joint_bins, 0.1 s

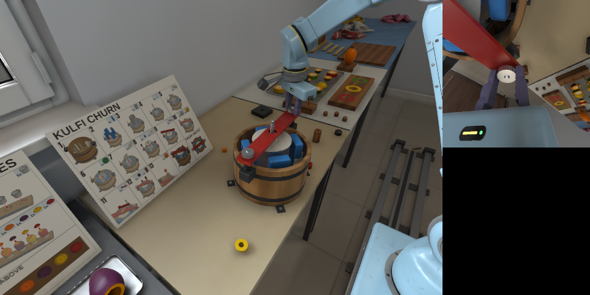R joints 30 26 3 100 -19 63 73, 501 -235 199, 0 -1 -100, 89 -45 0, 29. Torso joints 472. Base. Camera 244 393 564, 52 -59 -62, -78 -62 -6

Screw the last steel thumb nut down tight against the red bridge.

125 127 122 129 133 127 165 70 128 128 128 128
